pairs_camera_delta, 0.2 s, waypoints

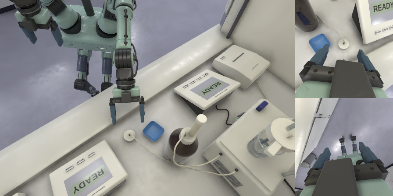R -387 -222 709, -4 52 85, -99 -12 2, 94. L -72 81 693, 4 96 26, -99 6 -8, 94. Camera 709, 4 -52 -85

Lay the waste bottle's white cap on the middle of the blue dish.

L: position x=+1 y=+14 z=+3 grip=-20
